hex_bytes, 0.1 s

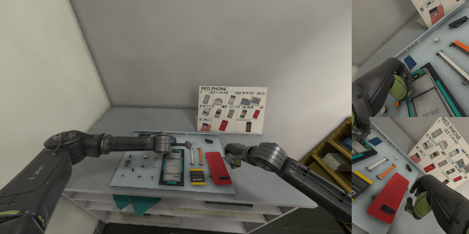R 242 488 303, -1 100 1, -7 -1 100, 5, tips 17 33 106, 18 61 108, 6 44 75, -10 40 66, -21 39 60. L -30 537 396, 1 100 2, -5 2 -100, 0, tips 15 -40 103, 20 -50 105, 6 -44 66, -10 -40 59, -21 -40 53. Base. Camera 559, 0 61 80, 100 0 0

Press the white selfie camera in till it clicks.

800800800800800800F2D800800800800800800800800800800800800800800800802801810800800800FFB8008008008008008008017F37F67F47F77FB7FE7F07F1800800800
